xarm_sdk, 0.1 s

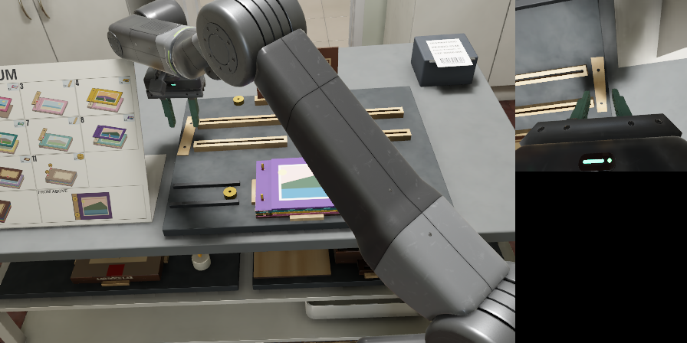R 651 414 945, 1 1 -100, 9 100 1, 40. Base. Camera -198 222 1586, 72 4 -69, -2 -100 -8
arm.set_servo_cartesian([650.7, 413.7, 945.0, 179.6, 0.4, 175.1])
arm.set_gripper_position(307)
base.move(0.0, 0.0, 0.0)

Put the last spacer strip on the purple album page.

arm.set_servo_cartesian([648.9, 410.1, 924.2, 179.7, -0.2, 174.7])
base.move(-0.1, 0.0, 0.0)
